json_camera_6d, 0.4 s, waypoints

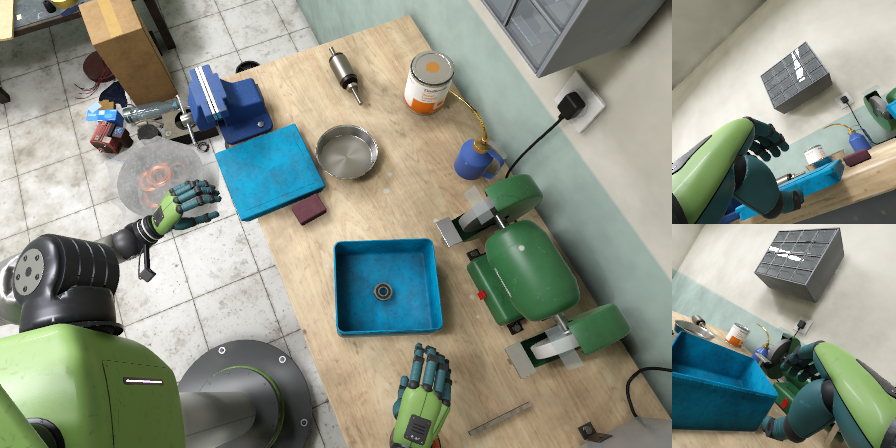R 138 258 776, 16 -39 91, 31 -85 -42, 64, tips 15 9 125, 21 88 126, 4 88 125, -12 87 122, -28 89 109. L -280 -40 991, 88 -22 43, -25 55 79, 52, tips 15 -14 124, 21 -80 125, 4 -80 125, -12 -81 121, -28 -82 109. Camera 953, -1 -36 -93
{"right": {"position": [0.138, 0.258, 0.776], "rotation": [-0.938, -0.347, 0.013, 0.309, -0.852, -0.422], "gripper": 0.064, "thumb": [0.015, 0.009, 0.125], "index": [0.021, 0.088, 0.126], "middle": [0.004, 0.088, 0.125], "ring": [-0.012, 0.087, 0.122], "little": [-0.028, 0.089, 0.109]}, "left": {"position": [-0.280, -0.040, 0.991], "rotation": [0.409, 0.804, -0.431, -0.253, 0.554, 0.793], "gripper": 0.052, "thumb": [0.015, -0.014, 0.124], "index": [0.021, -0.080, 0.125], "middle": [0.004, -0.080, 0.125], "ring": [-0.012, -0.081, 0.121], "little": [-0.028, -0.082, 0.109]}}

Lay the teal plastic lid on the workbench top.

{"right": {"position": [0.135, 0.237, 0.800], "rotation": [-0.986, -0.165, 0.017, 0.157, -0.963, -0.217], "gripper": 0.062, "thumb": [0.015, 0.008, 0.124], "index": [0.021, 0.086, 0.126], "middle": [0.004, 0.086, 0.125], "ring": [-0.012, 0.086, 0.122], "little": [-0.028, 0.088, 0.109]}, "left": {"position": [-0.212, 0.002, 0.954], "rotation": [0.279, 0.850, -0.447, -0.462, 0.527, 0.713], "gripper": 0.052, "thumb": [0.015, -0.013, 0.124], "index": [0.021, -0.081, 0.125], "middle": [0.004, -0.081, 0.125], "ring": [-0.012, -0.081, 0.121], "little": [-0.028, -0.083, 0.109]}}
